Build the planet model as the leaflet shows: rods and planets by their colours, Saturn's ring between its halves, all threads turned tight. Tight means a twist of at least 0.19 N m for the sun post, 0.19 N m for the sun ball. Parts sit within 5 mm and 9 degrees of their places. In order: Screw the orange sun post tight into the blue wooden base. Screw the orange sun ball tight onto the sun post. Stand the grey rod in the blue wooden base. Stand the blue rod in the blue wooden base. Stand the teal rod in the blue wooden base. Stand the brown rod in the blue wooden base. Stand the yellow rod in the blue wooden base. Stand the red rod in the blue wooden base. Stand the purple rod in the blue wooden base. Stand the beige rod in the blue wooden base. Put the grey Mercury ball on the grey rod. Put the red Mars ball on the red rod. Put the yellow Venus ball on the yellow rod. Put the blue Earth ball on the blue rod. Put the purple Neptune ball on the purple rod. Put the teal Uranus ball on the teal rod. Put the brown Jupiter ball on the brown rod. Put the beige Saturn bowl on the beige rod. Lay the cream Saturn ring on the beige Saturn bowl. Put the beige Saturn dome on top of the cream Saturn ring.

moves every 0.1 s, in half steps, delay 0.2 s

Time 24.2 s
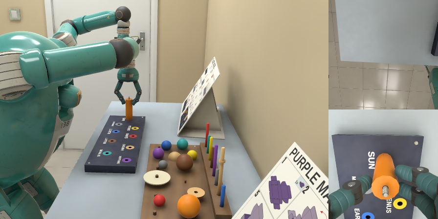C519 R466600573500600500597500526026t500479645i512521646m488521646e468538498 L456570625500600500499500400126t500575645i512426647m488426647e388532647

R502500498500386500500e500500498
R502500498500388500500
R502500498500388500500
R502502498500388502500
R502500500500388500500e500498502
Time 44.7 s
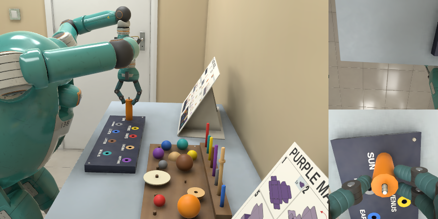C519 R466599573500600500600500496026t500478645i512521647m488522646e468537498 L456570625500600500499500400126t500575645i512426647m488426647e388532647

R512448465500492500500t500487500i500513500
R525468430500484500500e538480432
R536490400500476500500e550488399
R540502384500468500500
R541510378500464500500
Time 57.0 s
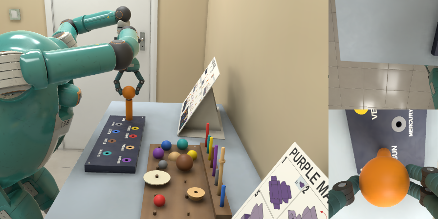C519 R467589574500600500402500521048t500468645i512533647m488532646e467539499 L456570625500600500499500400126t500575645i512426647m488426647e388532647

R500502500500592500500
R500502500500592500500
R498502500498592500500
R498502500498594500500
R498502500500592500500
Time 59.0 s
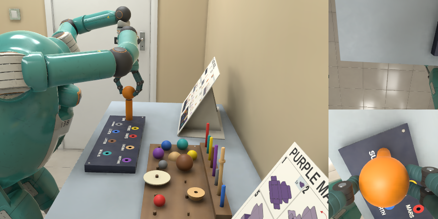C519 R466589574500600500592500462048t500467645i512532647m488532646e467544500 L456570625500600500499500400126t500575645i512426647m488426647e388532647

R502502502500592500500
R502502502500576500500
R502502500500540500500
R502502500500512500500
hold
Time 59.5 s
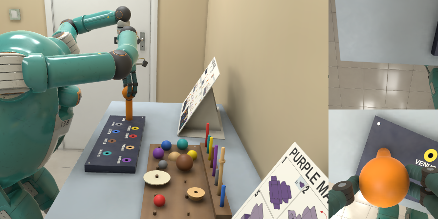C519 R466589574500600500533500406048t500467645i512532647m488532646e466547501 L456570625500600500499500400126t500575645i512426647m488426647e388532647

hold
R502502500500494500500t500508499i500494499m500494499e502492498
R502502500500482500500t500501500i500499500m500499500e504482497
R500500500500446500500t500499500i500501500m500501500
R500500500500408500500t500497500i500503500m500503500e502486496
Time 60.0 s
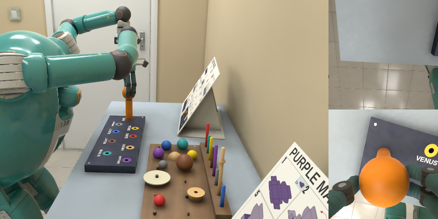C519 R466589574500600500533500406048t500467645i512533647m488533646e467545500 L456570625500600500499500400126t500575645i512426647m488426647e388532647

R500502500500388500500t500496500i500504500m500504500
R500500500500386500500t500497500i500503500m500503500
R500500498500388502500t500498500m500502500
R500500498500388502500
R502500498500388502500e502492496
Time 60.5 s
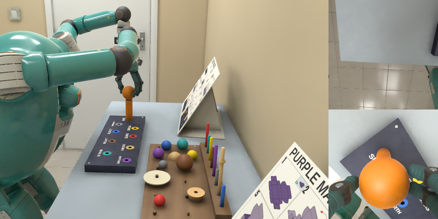C519 R466589574500600500593500464056t500463645i512537647m488537646e467543500 L456570625500600500499500400126t500575645i512426647m488426647e388532647

R500500500500386500500
R502500500500388500500
R500498500500388500500
R500500498500388500500
R502500498500388502500e500494496
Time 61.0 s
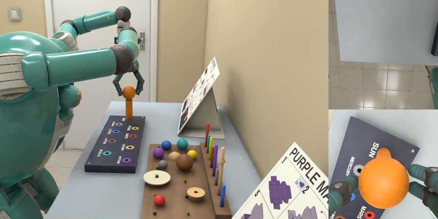C519 R467589573500600499584500554057t500462645i512537647m488537646e467542500 L456570625500600500499500400126t500575645i512426647m488426647e388532647

R502500500500386502500
R502500500500386500500
R502502500500388500500
R502500500500388500500
R500500502500388500500e500494500
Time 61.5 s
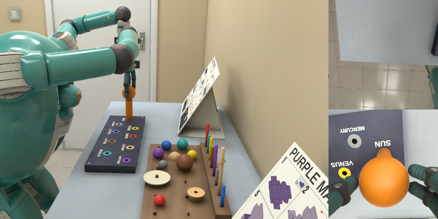C519 R467589573500600500497500600057t500462645i512537647m488537646e467541499 L456570625500600500499500400126t500575645i512426647m488426647e388532647

R500500502500388500500
R500498502500388500500
R500500502500388502500
R500500502500386502500
R500500502500386500500e500494498
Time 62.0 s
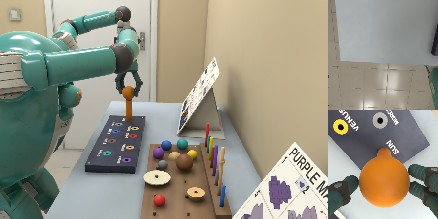C519 R467589574501600500408500539057t500462645i512537647m488537646e467541499 L456570625500600500499500400126t500575645i512426647m488426647e388532647

R500500500500388500500
R500500500500388500500
R500500500500388500500
R498500502500388500500
R498500500500388500500e500494500
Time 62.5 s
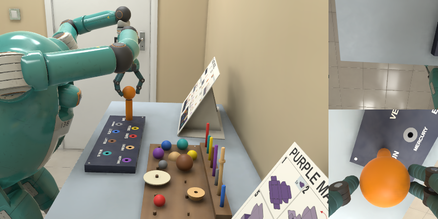C519 R467589574500600500419500441057t500462645i512537647m488537646e467541499 L456570625500600500499500400126t500575645i512426647m488426647e388532647

R498500500500394500500
R500500500500434500500
R500502500500476502500
hold
R500500500500500500500
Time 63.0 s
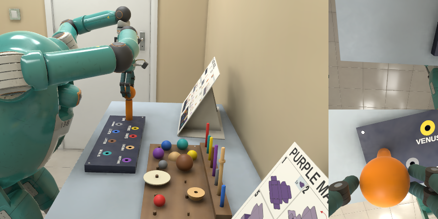C519 R467589574500600500486500401057t500462645i512537647m488537646e467540499 L456570625500600500499500400126t500575645i512426647m488426647e388532647

Rt500504500i500496500m500496500
R500500500500504500500t500505500i500495500m500495500
R500500500500510500500t500505500
R500500500500520500500t500505500i500495500m500495500
R500500500500534500500t500502500i500498500m500498500
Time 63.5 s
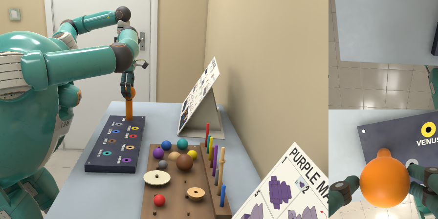C519 R467589574500600500487500401053t500465646i512535647m488535646e467540499 L456570625500600500499500400126t500575645i512426647m488426647e388532647

R500500500500564500500t500506499i500496499m500496499
R502500500500592500500t500510498i500493499m500493499e500496498
R502500500500606500500
R502500500500610500500t500511498i500491499m500492499
R500500500500612500500m500491499
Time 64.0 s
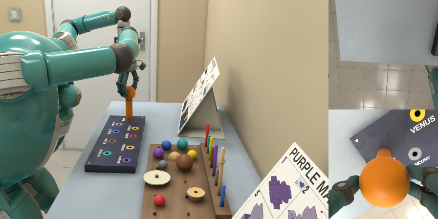C519 R467589574500600500436500423049t500467646i512533647m488533646e467540499 L456570625500600500499500400126t500575645i512426647m488426647e388532647

R500500498500612500500
R500500498498610500500e500496500
R500500500498610500500
R500500500500610498500
R500500498500610498500
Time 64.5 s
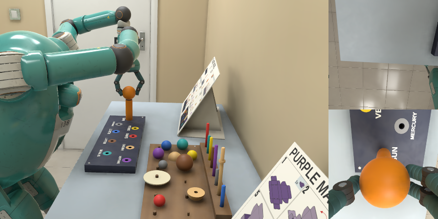C519 R467589574500600500400500504048t500467646i512533647m488532647e467541499 L456570625500600500499500400126t500575645i512426647m488426647e388532647

R500500498500610500500
R500500500500612500500e500498500
R498500500500612500500
R498500500500610500500
R498500500500610500500
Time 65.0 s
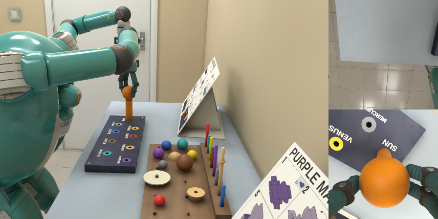C519 R467589573500600500451500587048t500467646i512533647m488532647e468541499 L456570625500600500499500400126t500575645i512426647m488426647e388532647

R498500500500610500500e500498502
R498500500498610500500
R500500502498610500500
R500500502500612500500
R500500502500612500500
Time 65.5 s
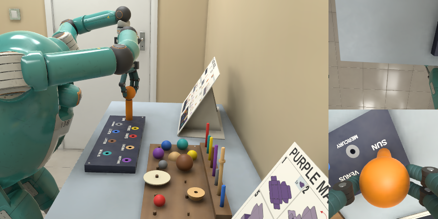C519 R467589573500600499556500583048t500467646i512533647m488532647e467542499 L456570625500600500499500400126t500575645i512426647m488426647e388532647

R500500502500610500500e500498500
R500500502500610500500
R500500502500610500500
R500500502500612500500
R500500502500612500500
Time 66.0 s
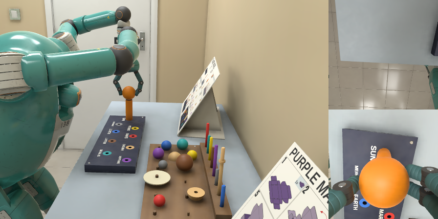C519 R466589573500600500600500506048t500467646i512532647m488532647e467542499 L456570625500600500499500400126t500575645i512426647m488426647e388532647

R500500502500610500500e500500500
R502500502498610500500
R502500502498604500500
R500500500500566500500
R500500500
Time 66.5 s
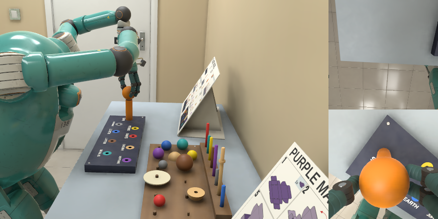C519 R466589574499600500549500413048t500467646i512533647m488532647e467544500 L456570625500600500499500400126t500575645i512426647m488426647e388532647

R502500500500504500500
hold
R500500500t500508498i500494499m500494499
R500500500500494500500t500503500i500498500m500498500
R500500500500482500500t500499500i500501500m500501500
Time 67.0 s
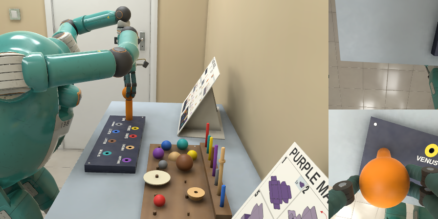C519 R466589574499600500531500405048t500467646i512533647m488532647e467544500 L456570625500600500499500400126t500575645i512426647m488426647e388532647

R500500500500446500500t500498500i500502500m500502500
R500500500500410500500t500497500i500503500m500503500
R500500500500392500500t500496500i500504500m500504500e500492496
R500500500502388500500i500503500m500504500
R500500498502388500500m500502500
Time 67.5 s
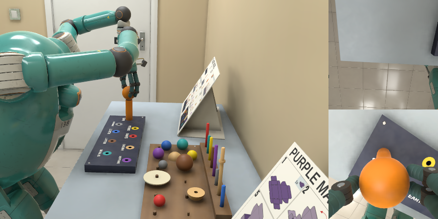C519 R466589574500600500564500423053t500465646i512535647m488534647e467544500 L456570625500600500499500400126t500575645i512426647m488426647e388532647

R498502498500388502500
R500500500500388500500i500500499
R500500500500386500500e500490500
R500500498500386500500
R500500498500388500500
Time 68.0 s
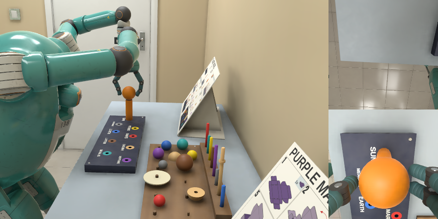C519 R466589574500600500599500515058t500462646i512538647m488537647e467543500 L456570625500600500499500400126t500575645i512426647m488426647e388532647

R502500500500388502500
R502498500500388500500
R500500500500388500500
R500502500500388500500e502492498
R502500500500388500500
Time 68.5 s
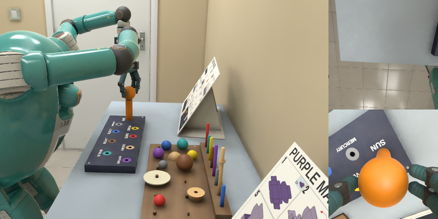C519 R467589573500600500528500596058t500462646i512537646m488537647e467542499 L456570625500600500499500400126t500575645i512426647m488426647e388532647

R502498500500386500500
R502498500500386500500
R500500502500388500500
R500500502500388500500
R500500502500388500500e500494500
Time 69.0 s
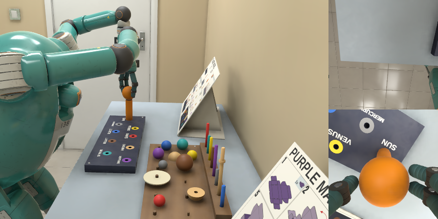C519 R467589573500600500431500573058t500462646i512537646m488537647e468541499 L456570625500600500499500400126t500575645i512426647m488426647e388532647

R500500500500388500500
R502500500500388500500
R500500500500386500500
R498500502500388500500
R498500502500388500500e498494502
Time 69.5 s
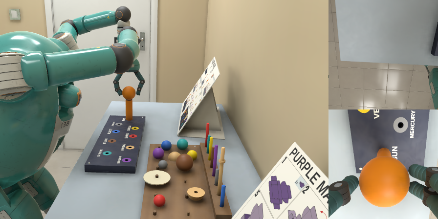C519 R467589574500600501402500478058t500462646i512537646m488537647e468541499 L456570625500600500499500400126t500575645i512426647m488426647e388532647

R500500502500388500500
R500500500500388500500
R498502500500394500500
R500500500500432500500
R500500500
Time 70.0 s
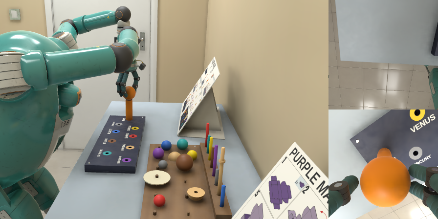C519 R467589574500600501459500409058t500462646i512537646m488537647e467541499 L456570625500600500499500400126t500575645i512426647m488426647e388532647

hold
R500500500500500500500
hold
hold
R500500500500504500500t500505500i500496501m500496500
R500500500500510500500m500495500
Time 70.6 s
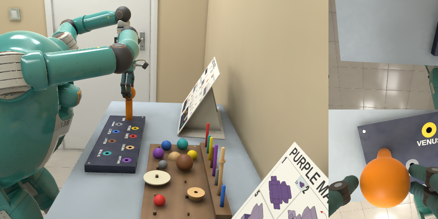C519 R467589574500600500488500401058t500462646i512537646m488537647e467541499 L456570625500600500499500400126t500575645i512426647m488426647e388532647

R500500500500520500500t500505500i500495501m500495500
R500500500500534500500t500505500i500495500m500495500e500494500
R500500500500564500500t500503499i500499499m500498499
R500500500500592500500t500506499i500496499m500495499
R500500500500606500500t500510497i500494498m500492498
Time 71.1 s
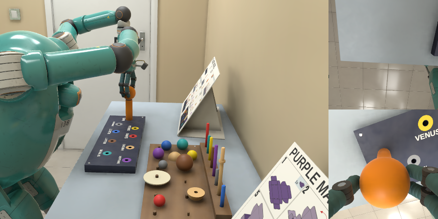C519 R467589574500600500468500405050t500466646i512533647m488534647e467541499 L456570625500600500499500400126t500575645i512426647m488426647e388532647

R500500500500610500500i500492499m500491499e502496500
R500498500500612500500t500511498i500492499m500490499
R500498500500610500500t500510498
R500498500500610500500
R500498500500610500500m500491498
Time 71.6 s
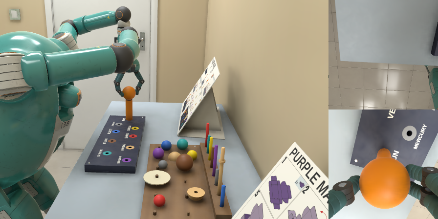C519 R467590574500600501401500484048t500468646i512533647m488533647e468541499 L456570625500600500499500400126t500575645i512426647m488426647e388532647

R500500500500610500500
R500500500500612500500e500496502
R500498500500612500500
R500498500500610500500
R500500500500610500500
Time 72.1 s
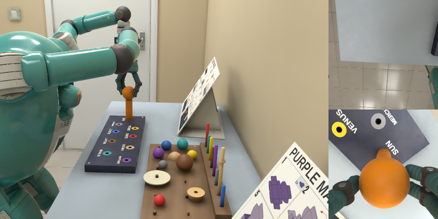C519 R467590573500600500435500576048t500467646i512532647m488533647e468541499 L456570625500600500499500400126t500575645i512426647m488426647e388532647

R500500500498610500500
R500498500498610500500e498496502
R500498500500610498500
R500498500500612498500
R500498500500612500500
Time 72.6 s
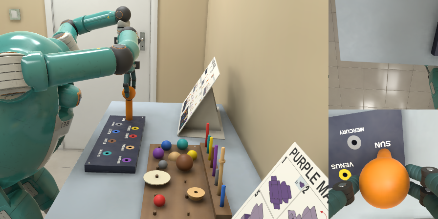C519 R467590573500600500529500596048t500467646i512532647m488533647e467542499 L456570625500600500499500400126t500575645i512426647m488426647e388532647

R500500500500610500500
R500500500500610500500e500498502
R500498502500610500500
R500498502500610500500
R500500500500610500500
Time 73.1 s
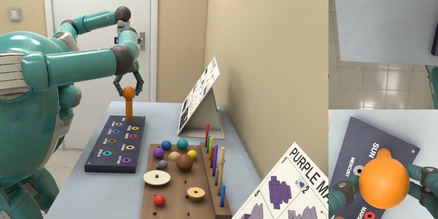C519 R466590573500600500594500535048t500467646i512532647m488532647e467543499 L456570625500600500499500400126t500575645i512426647m488426647e388532647

R500500500500612500500e500500502
R500498502500612500500
R500498502500610500500
R500500500500610500500
R500500500500604500500
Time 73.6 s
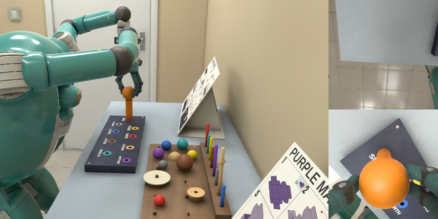C519 R466590574500600500579500439048t500467646i512532647m488533647e467543500 L456570625500600500499500400126t500575645i512426647m488426647e388532647

R500498500498566500500
hold
R500500500500504500500
Re502492498
R500498500
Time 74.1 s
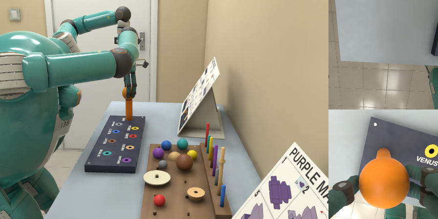C519 R467590574500600500531500405048t500467646i512532647m488533647e467545500 L456570625500600500499500400126t500575645i512426647m488426647e388532647

hold
R500498500500498500500t500508498i500495499m500494499
R500498500500494500500t500503500i500498500m500498500
R500500500500482500500t500499500i500501500m500501500
R500500500500446500500t500498500i500502500m500502500
